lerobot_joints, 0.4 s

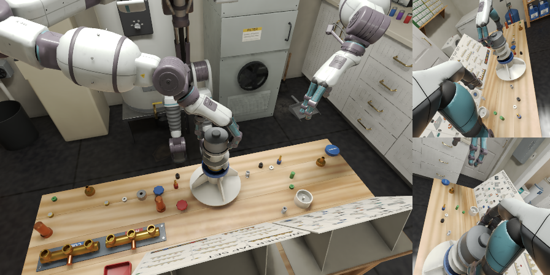R joints 98 43 -106 117 72 -40 22, 559 6 280, -2 1 -100, 50 87 0, 79, tips 21 8 153, 35 107 155, 9 107 154. L joints 57 81 -54 116 101 -56 -31, 526 360 330, 0 0 -100, -53 85 0, 119, tips 21 14 152, 33 -124 155, 9 -130 154. Torso joints 566. Camera 1079 -138 835, -68 15 -72, 23 97 -2
{"right_j1.pos": 98.2, "right_j2.pos": 42.8, "right_j3.pos": -106.0, "right_j4.pos": 117.1, "right_j5.pos": 71.5, "right_j6.pos": -40.3, "right_j7.pos": 21.9, "right_grip.pos": 66, "right_thumb_x.pos": 21.4, "right_thumb_y.pos": 8.0, "right_thumb_z.pos": 153.0, "right_index_x.pos": 34.6, "right_index_y.pos": 107.0, "right_index_z.pos": 154.6, "right_middle_x.pos": 9.0, "right_middle_y.pos": 106.9, "right_middle_z.pos": 154.1, "left_j1.pos": 56.6, "left_j2.pos": 81.4, "left_j3.pos": -53.9, "left_j4.pos": 116.3, "left_j5.pos": 101.1, "left_j6.pos": -55.8, "left_j7.pos": -31.0, "left_grip.pos": 100, "left_thumb_x.pos": 21.1, "left_thumb_y.pos": 13.9, "left_thumb_z.pos": 151.8, "left_index_x.pos": 33.0, "left_index_y.pos": -124.5, "left_index_z.pos": 155.3, "left_middle_x.pos": 8.9, "left_middle_y.pos": -130.2, "left_middle_z.pos": 154.4, "t1.pos": 565.6}

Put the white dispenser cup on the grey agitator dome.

{"right_j1.pos": 98.7, "right_j2.pos": 42.9, "right_j3.pos": -105.7, "right_j4.pos": 117.2, "right_j5.pos": 72.3, "right_j6.pos": -40.7, "right_j7.pos": 21.6, "right_grip.pos": 71, "right_thumb_x.pos": 21.4, "right_thumb_y.pos": 6.2, "right_thumb_z.pos": 152.9, "right_index_x.pos": 33.4, "right_index_y.pos": 109.7, "right_index_z.pos": 154.7, "right_middle_x.pos": 9.0, "right_middle_y.pos": 110.9, "right_middle_z.pos": 154.1, "left_j1.pos": 56.7, "left_j2.pos": 80.6, "left_j3.pos": -53.9, "left_j4.pos": 115.6, "left_j5.pos": 100.8, "left_j6.pos": -56.1, "left_j7.pos": -30.9, "left_grip.pos": 92, "left_thumb_x.pos": 21.1, "left_thumb_y.pos": 4.9, "left_thumb_z.pos": 152.8, "left_index_x.pos": 34.0, "left_index_y.pos": -123.5, "left_index_z.pos": 154.3, "left_middle_x.pos": 8.9, "left_middle_y.pos": -125.2, "left_middle_z.pos": 154.4, "t1.pos": 565.6}
